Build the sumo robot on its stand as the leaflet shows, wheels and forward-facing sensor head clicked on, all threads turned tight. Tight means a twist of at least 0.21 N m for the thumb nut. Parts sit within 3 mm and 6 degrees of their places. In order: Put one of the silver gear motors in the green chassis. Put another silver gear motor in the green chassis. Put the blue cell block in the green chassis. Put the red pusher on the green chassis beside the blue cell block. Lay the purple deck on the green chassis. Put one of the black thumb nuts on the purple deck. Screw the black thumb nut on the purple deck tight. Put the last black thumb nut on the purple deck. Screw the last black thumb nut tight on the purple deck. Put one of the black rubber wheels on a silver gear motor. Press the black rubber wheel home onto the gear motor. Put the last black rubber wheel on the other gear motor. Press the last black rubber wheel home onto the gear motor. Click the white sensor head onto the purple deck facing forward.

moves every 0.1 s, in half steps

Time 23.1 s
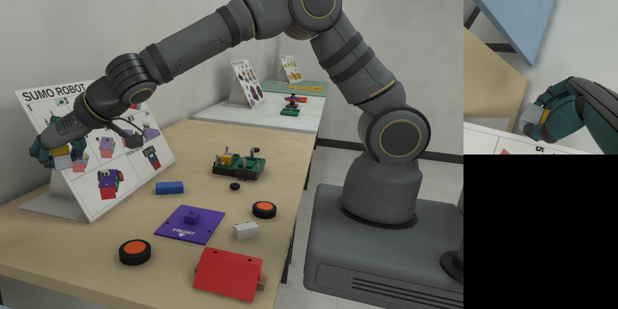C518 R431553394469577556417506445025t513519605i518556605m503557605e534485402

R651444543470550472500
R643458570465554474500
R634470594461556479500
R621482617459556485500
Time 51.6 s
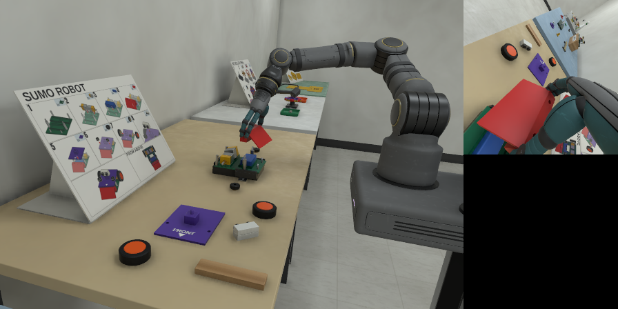C518 R520559478480598508459500409081t514487601i517595600m503595602e615504501

R564598558501474498500
R539592533501482498500
R518570515
hold
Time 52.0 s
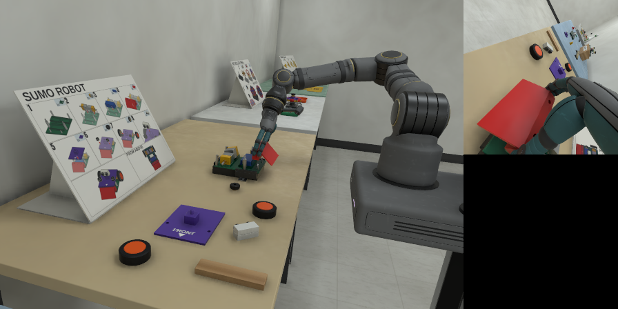C518 R529574486479598506471500404081t513487601i518595600m504595602e620513504

R502518501
hold
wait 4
R498500499
hold
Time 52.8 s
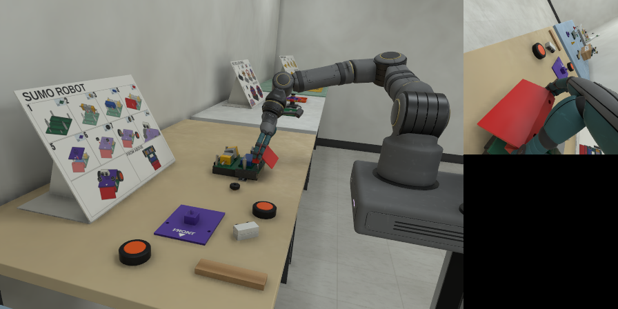C518 R529576486480598506471500404081t513487601i518595600m504595602e619513505

hold
R500500500498498499500
R503500499498496499500
R503504499
R500508500
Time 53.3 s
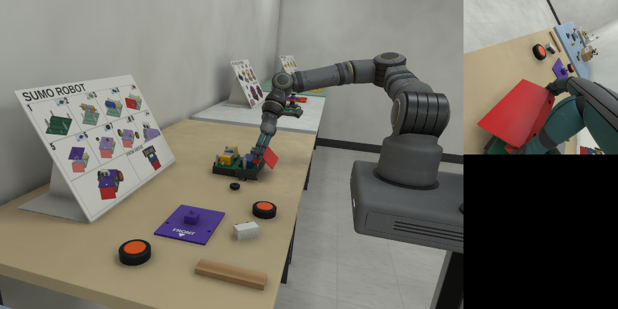C518 R529576486480598505472499404081t513487601i518595600m504595602e619514505

R500512500
R500514500
R500516500
R500518500
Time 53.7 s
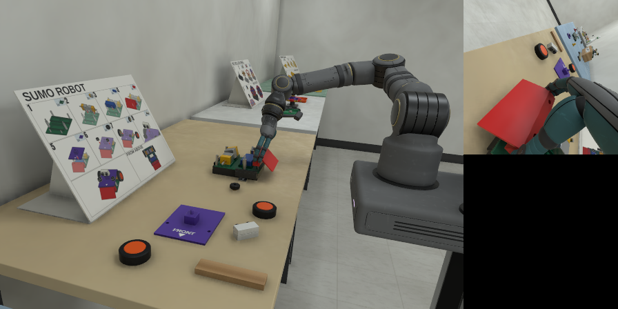C518 R529578486480598505473499404081t513487601i518595600m504595602e619515505

R498520499
R498522499
R498516499
R498512499
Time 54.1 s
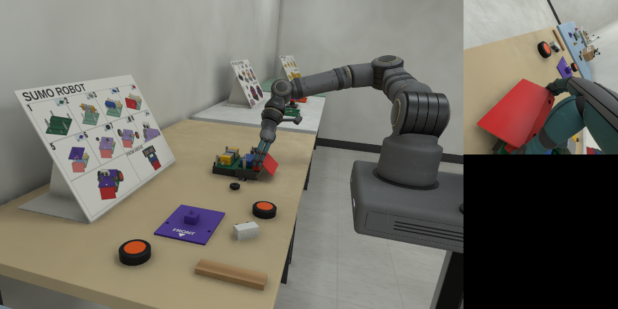C518 R529582486480598505473499404081t513487601i518595600m504595602e618516505

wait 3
Rt499507502i500493503m500497501
Rt501500500i500500501m500500501
Rt500499499i500501499m500501499
Rt499499499i499501498m500501498
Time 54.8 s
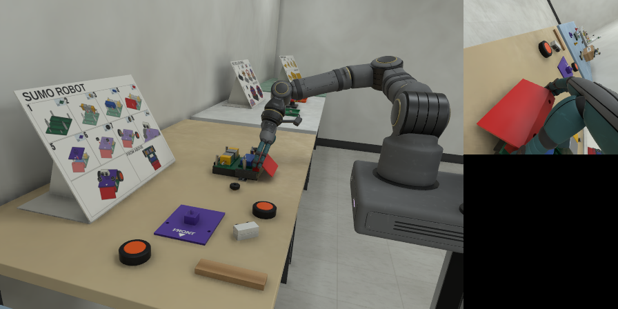C518 R529582486480598505473499404081t514485600i518597599m504596601e618517506

R500502500t499498499i499501498m500502498
Rt498498499i500502498m500503498
R500500500t498498499i500502499m500502499
Rt500499500i500500501
R498486499t500498499i500498502m500501500
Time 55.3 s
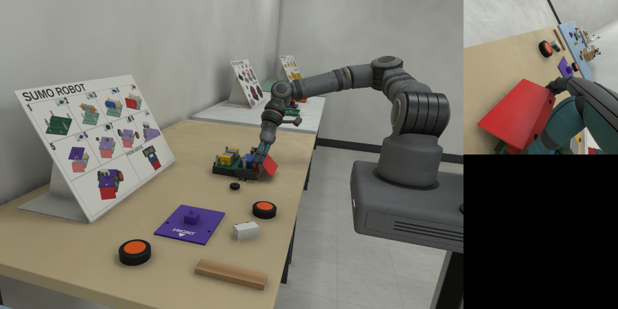C518 R529583486480598505473499404081t512482599i518599597m504598599e618517506

R500462500t501497499i500499501
R490432492500504500500i500501500m500502500
R474410478502512501500t501498499i500502499
R449406453504524501500i500502499e478442479
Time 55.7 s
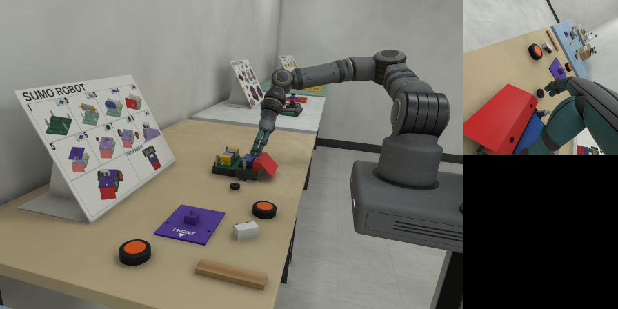C518 R527572484480598506469500405081t513479598i518599598m504600599e618512504

R422414429506536502500t500499499
R402432406506546502500
R393448392507554505500
R394462389509558505500
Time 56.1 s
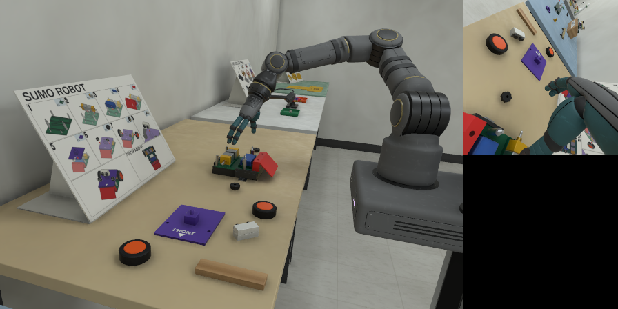C518 R512561469482597516446504416081t513479597i518600598m504600599e609499498

R404474390508560507500
R418482399508556507500
R433488411508552507500
R447490425506544507500
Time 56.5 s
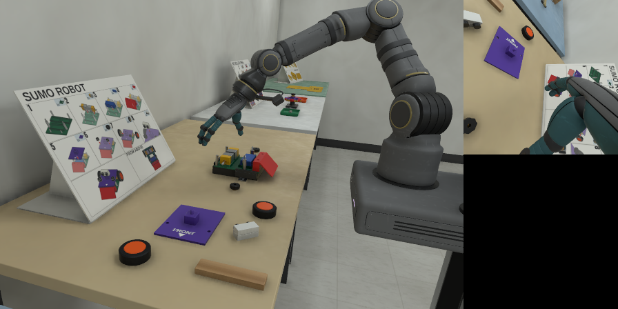C518 R499558453487596525422506437081t513479597i518600598m504600599e596483478

R456492435506538507500
R465494444504534506500
R469494450505532504500
R472496449505530504500
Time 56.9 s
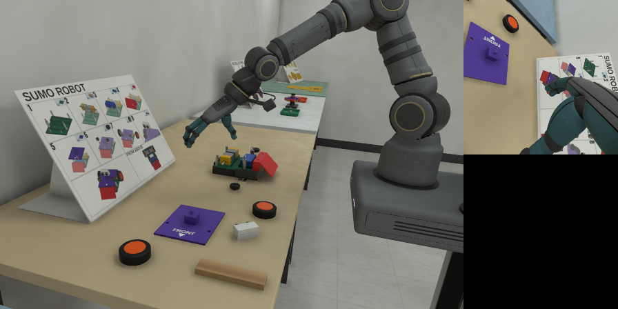C518 R493558444490595530412505454081t513479597i518600598m504600599e589477461

R473498447505532504500
R471500440505534504500
R470502431505538504500
R469506416507544505500
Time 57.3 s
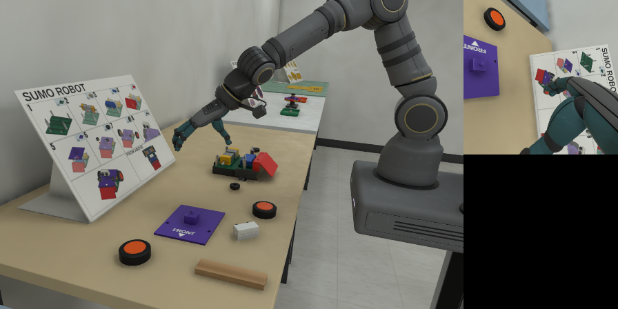C518 R489558434495594535404505472081t513479597i518600598m504600599e583477451

R468512401509552505500
R469520386508558507500e422554429
R472530374508560507500
R479544377508556507500
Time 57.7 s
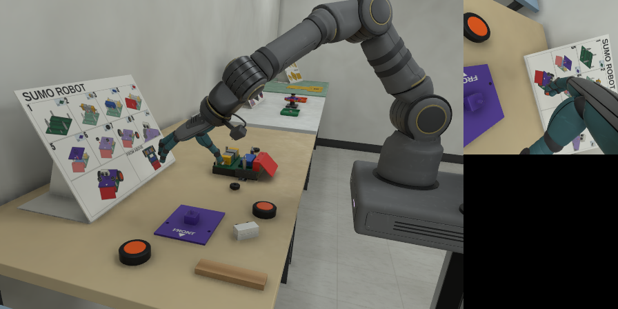C518 R484562416504592539400503504081t513479597i518600598m504600599e572484440

R488560387509550505500
R495570415507540505500
R501572451506528502500
R503558480504516501500
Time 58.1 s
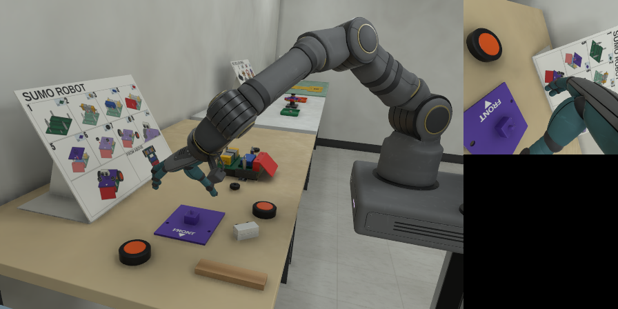C518 R483573403512591541403501526081t513479597i518600598m504600599e562499426

R503534497
hold
hold
hold
hold
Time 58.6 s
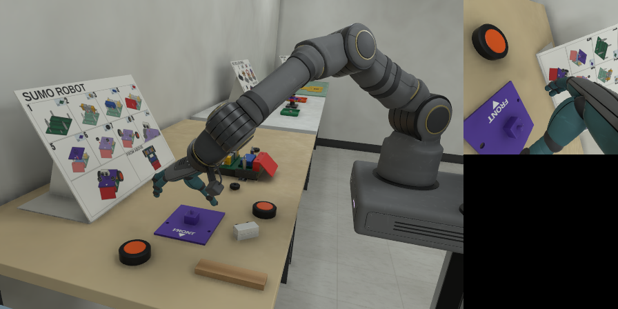C518 R484576402512590541404500527081t513479597i518600598m504600599e560501424

hold
hold
hold
R501500503
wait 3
R503520514t500505503i500495503m500494503
R508540524t500511506i500490507m500488506
R510558531499502502500t500511506i500489506m500487505
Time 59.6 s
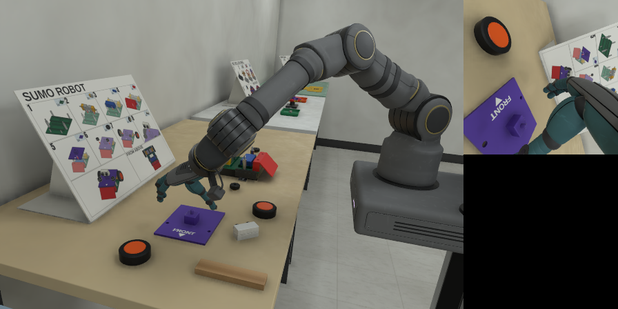C518 R484580404512590541404500527081t513485601i518594602m504593603e560502424

R510560531i500488505m499488503
R507554526t500505502i500488503m499490501
R507542522498500499500t500508501m500488500
R505526515t500510501i500491500m500488500
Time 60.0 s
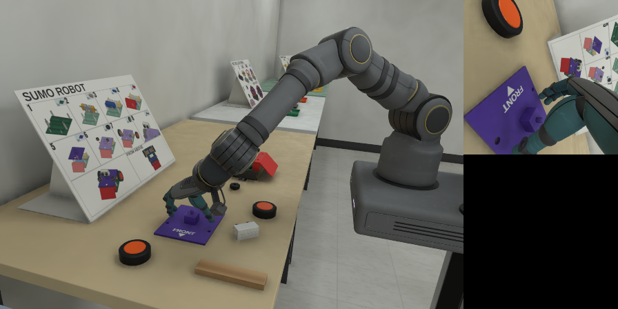C518 R485588408512591541404500528072t513494604i518581606m503578605e559503425

Rt500507501i500489500m500488500
Rt500508500i500489500m500488500
Rt500511500i500489500m500495500
Rt500511500i500496500m500495500
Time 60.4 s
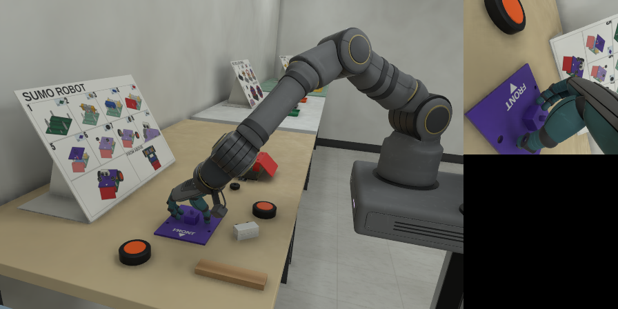C518 R486589409512591541404500528051t513504605i518569606m503567605e559503425

Rt500511500i500495500
Rt501514499i500490499m500493499
Rt500501500i500498500m500499500
Rt500502500i500498500m500498500
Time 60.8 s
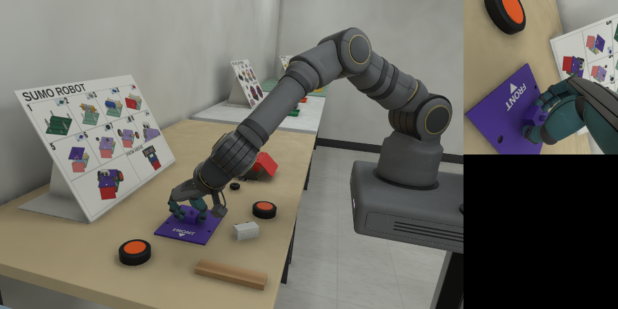C518 R486589409512591540404500528032t513517604i518561605m503562605e559503425

Rt500503500i500496500m500496500
Rt500504500i500495500m500496500
Rt500505500i500495500m500496500
Rt500504500i500495500m500496500
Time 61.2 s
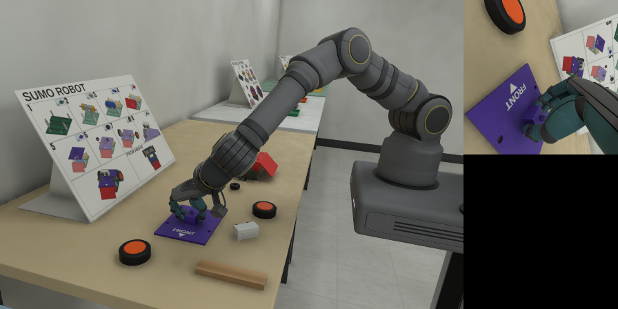C518 R486589409512591540404500528026t513519604i518557605m503558605e559503425

Rt500504500i500495500m500496500
Rt500499500i500499500m500496500
Rt500503499i500497499m500499500
Rt501514496i500491497m500497499
Rt502523493i499486495m500495498
R499496502t502523493i499486495m500494498
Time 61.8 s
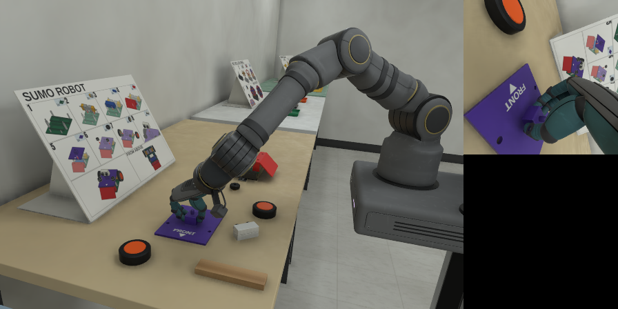C518 R486589409512591540404500528021t513521604i518554605m503555605e559503425

R499474502
R499446504500498500500i500485495
R498410516500492500500
R496384533500484500500e537432544
